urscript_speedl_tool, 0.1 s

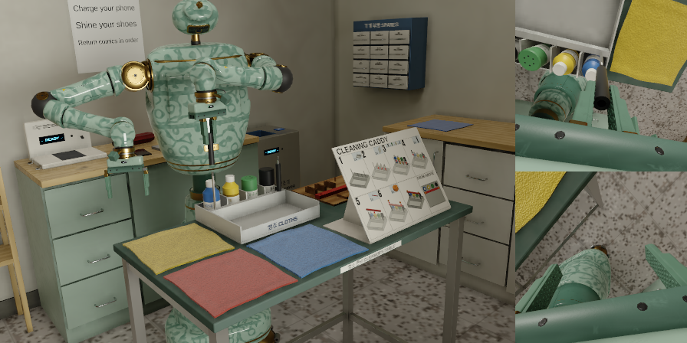R -455 496 1548, 2 99 -16, -100 0 -9, 110. L -166 318 1504, 1 100 -1, -80 0 -60, 17. Base. Camera 610, -1 27 96, 100 5 0

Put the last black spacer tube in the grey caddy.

speedl(in_tool([0.000, 0.000, 0.000, 0.00, 0.00, 0.00]), a=5) # right
rq_move(0) # right
speedl(in_tool([0.006, -0.002, 0.024, 0.00, 0.00, 0.00]), a=5) # left
rq_move(255) # left
set_base([0.000, 0.000, 0.00])
